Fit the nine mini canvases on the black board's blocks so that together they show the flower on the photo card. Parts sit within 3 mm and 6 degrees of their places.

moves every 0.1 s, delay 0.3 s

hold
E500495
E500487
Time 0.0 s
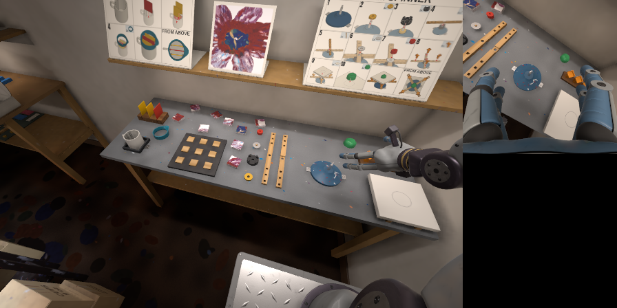C551 R610620351503568573592470524126t518426647i518574647m482574647r482426647e588486282 E516551

E500482
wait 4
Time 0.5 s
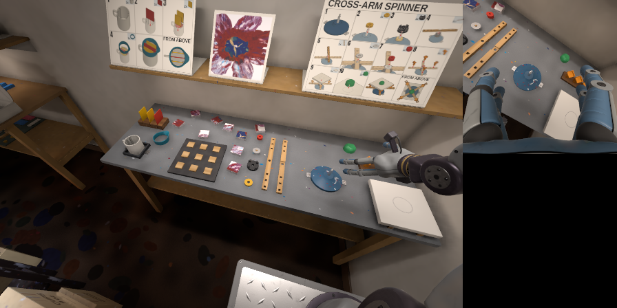C549 R610620350503568573592470524126t518426647i518574647m482574647r482426647e588487282 E516549

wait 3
B500500501
B501500508
B503500518
B505500531
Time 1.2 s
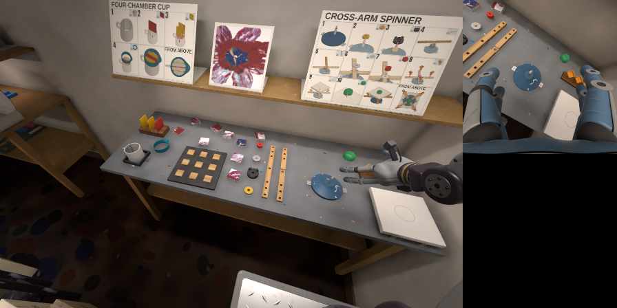C547 R610621350503568573592470524126t518426647i518574647m482574647r482426647e588487282 E516547

B507500542
B508499553
B509499561
B511499569
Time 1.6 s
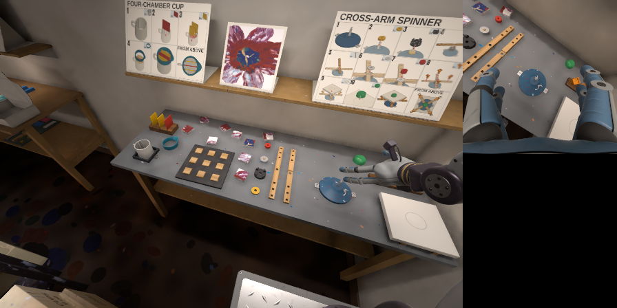C547 R610621350503568573592470524126t518426647i518574647m482574647r482426647e589487280 E516547

B512498575
B512497579
B511497581
B511497582
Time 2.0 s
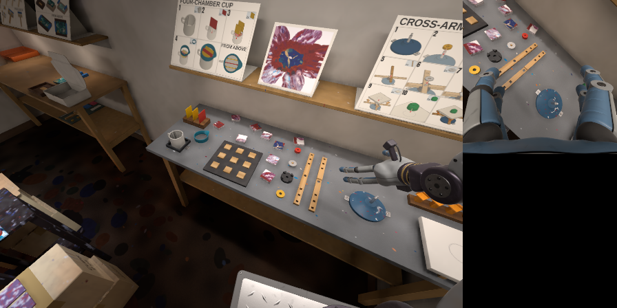C547 R610621350503568573592470524126t518426647i518574647m482574647r482426647e590487280 E516547

B510496581
B509495577
B508495572
B507496565
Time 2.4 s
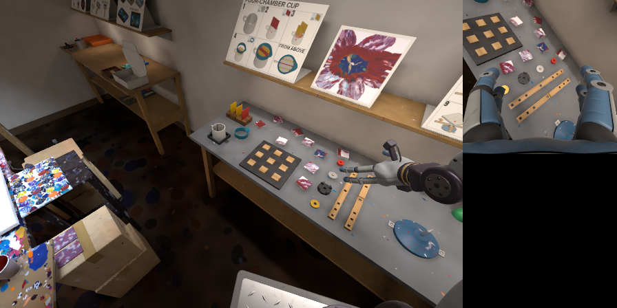C547 R610621350503569573592470524126t518426647i518574647m482574647r482426647e590487279 E516547

B506496557
B504497548
B503497537
B502498525
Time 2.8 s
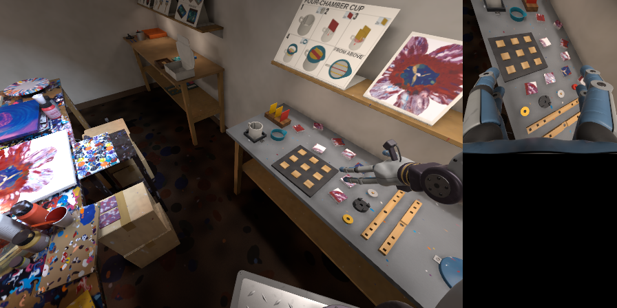C547 R610621350503569573592470524126t518426647i518574647m482574647r482426647e589487280 E516547

B502499513
hold
hold
hold
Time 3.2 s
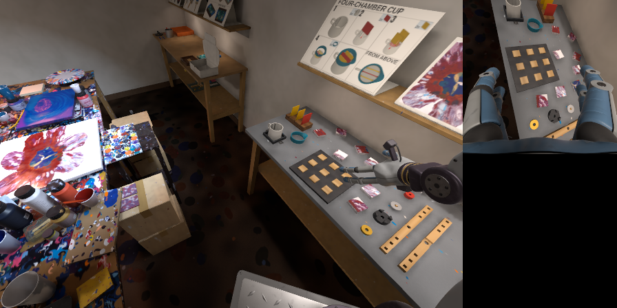C547 R610621350503568573592470524126t518426647i518574647m482574647r482426647e588487281 E516547

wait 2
R500505502e501504503
R501512503e503511507
R501520504e505517511
R500525502e508521513
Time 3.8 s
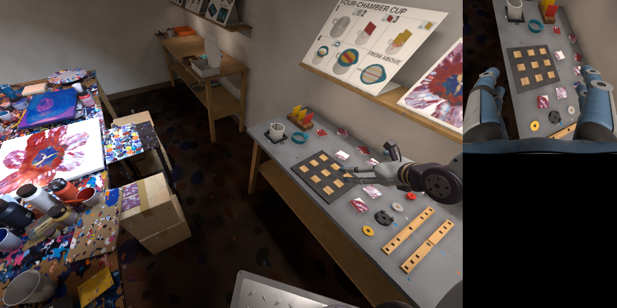C547 R610621350503568573592470524126t518426647i518574647m482574647r482426647e588487282 E516547

R500527501e509523514
R500524500e507521510
R500522498e505519508
R500522499e505520508
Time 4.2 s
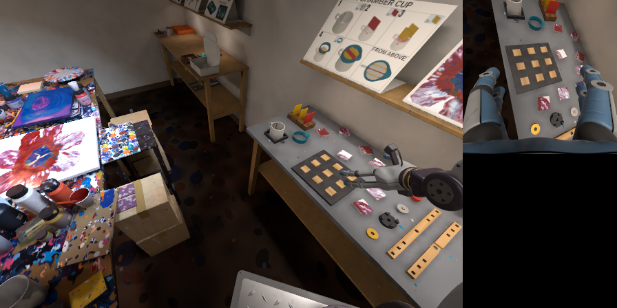C547 R609622346503568573592470524126t518426647i518574647m482574647r482426647e589487281 E516547

R501522503e505520509
R502520507e503520509
R502521510e503521510
R502519509e501519508
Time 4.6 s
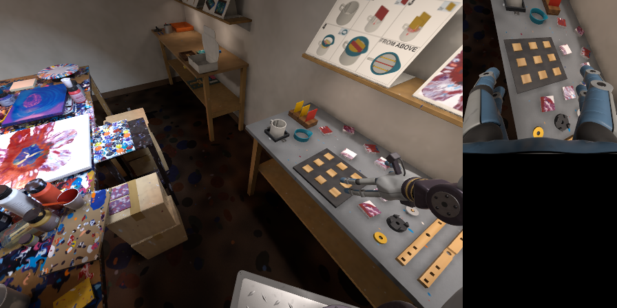C547 R607622339503568573592470524126t518426647i518574647m482574647r482426647e590487278 E516547

R502513506e497514503
hold
hold
hold
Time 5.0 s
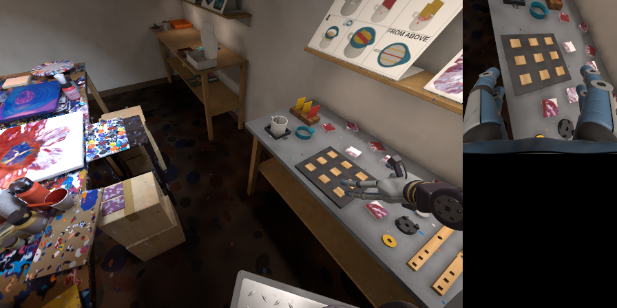C547 R606622338503568573592470524126t518426647i518574647m482574647r482426647e589486277 E516547

R500501501
hold
E496499
E476495
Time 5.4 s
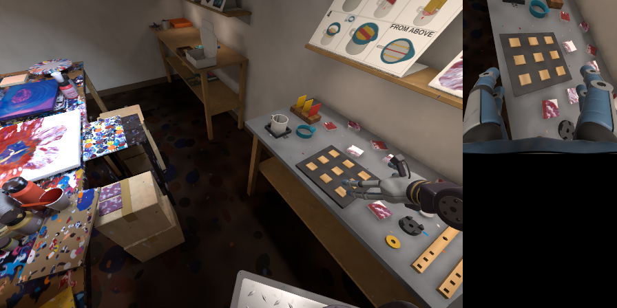C547 R606620337503568573592470524126t518426647i518574647m482574647r482426647e588485275 E516547

E445489
E412483
E391479
E389479
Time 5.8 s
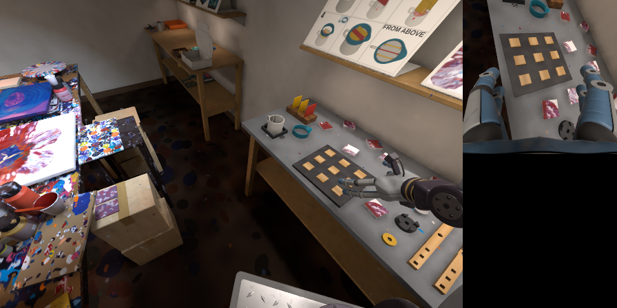C547 R604620339502568573592470526126t518426647i518574647m482574647r482426647e587485277 E514547

E407482
E440488
hold
hold
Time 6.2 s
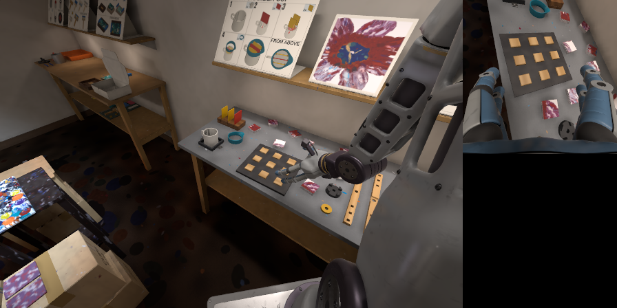C542 R547622374470568566571470563126t518426647i518574647m482574647r482426647e559486311 E489542

hold
hold
hold
hold
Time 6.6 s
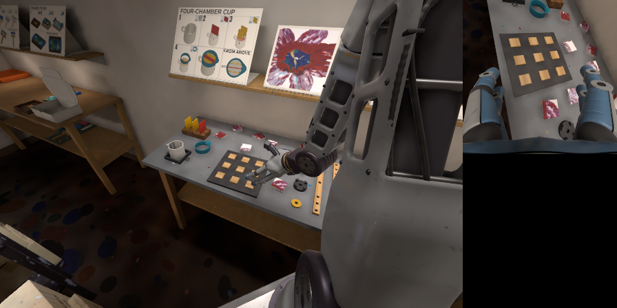C540 R525623379460568561561470573126t518426647i518574647m482574647r482426647e547487319 E480540

R503502506498501500500t500502500i500499500m500499500r500501500
R506504512496503501500t500505500i500495500m500495500r500505500
R511506518495509502500t500508500i500492500m500492500r500508500
R515508521496517503500t500510500i500490500m500490500r500510500
R519511524496525504500t500510500i500489500m500489500r500511500
R522512527496531504500t500508500i500489500m500489500r500511500
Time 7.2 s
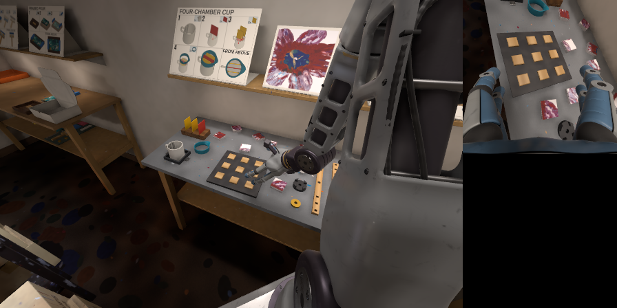C540 R526623382461570560562472573126t518428647i518572647m482572647r482428647e547487320 E480540

R523513527497534505500t500506500i500489500m500489500r500511500
R523513526498535505500t500505500i500489500m500489500r500511500
R525514525499535505500t500506500i500489500m500489500r500511500
R525514526499535505500t500507500i500489500m500489500r500511500
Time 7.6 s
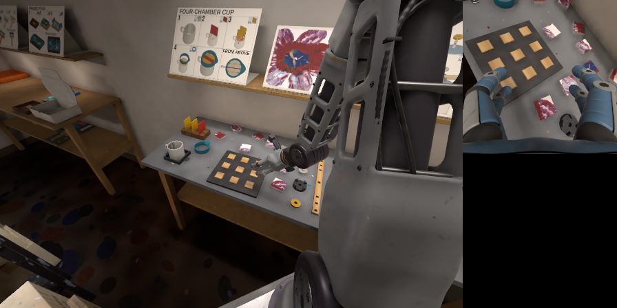C540 R534628392477572565584481551102t518441647i518559647m482559647r482441647e545491325 E480540

R525514526500535506500t500508500i500491500m500491500r500509500
R524513524501535506500t500508500i500496500m500496500r500504500
R521512521502532506500t500508500i500497500m500497500r500503500
R518510518502527505500t500500499i500495499m500495499r500505499
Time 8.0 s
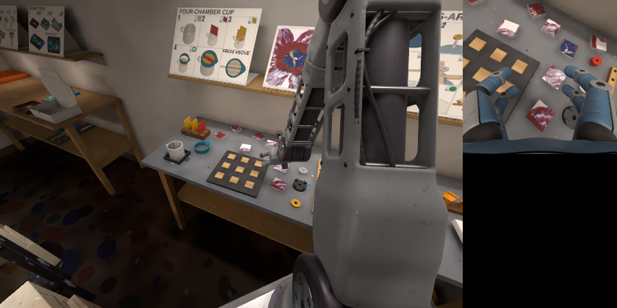C540 R544633402501573568599488511085t518447647i518548647m482548647r482452647e541496333 E480540

R514507514502520503500t500511499i500477496m500477496r500523496
R509505509501513502500t500500499i500499500m500499500r500501500
R505503505501507501500t500503500
R503502502500503500500t500502500i500508501m500508501r500492501
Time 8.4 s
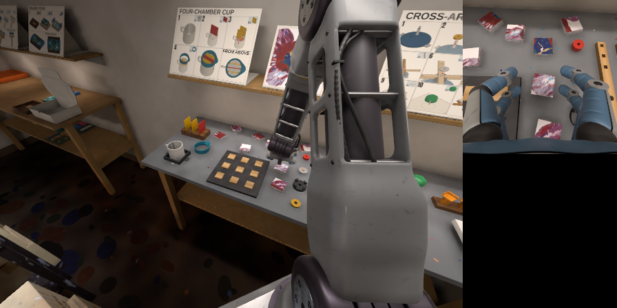C540 R555639412528574562592498461068t518456647i518540647m482540647r482460647e538503340 E480540

Rt500501500i500506500m500506500r500494500
hold
hold
hold
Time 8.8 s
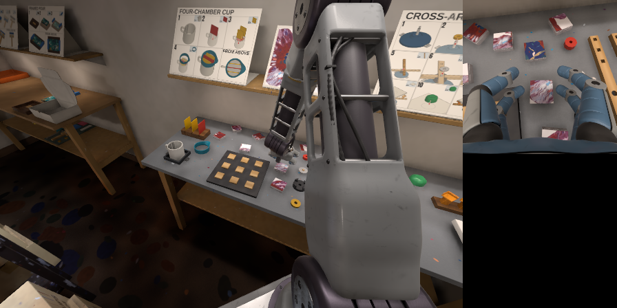C540 R558640414534574559586500450062t518460646i518537647m482537647r482463647e537505342 E480540

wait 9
R500503500500501500500
R501506500
R501512501
R502516501
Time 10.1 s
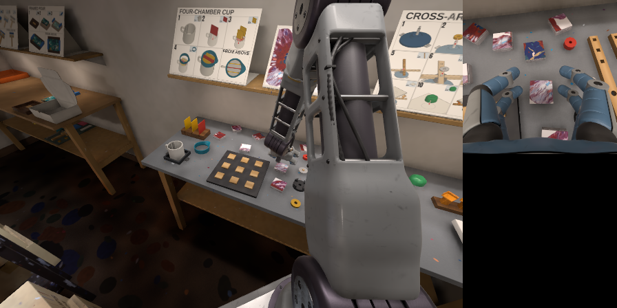C540 R558640414534574559586500450064t518460646i518540646m482540646r482460646e537505342 E480540

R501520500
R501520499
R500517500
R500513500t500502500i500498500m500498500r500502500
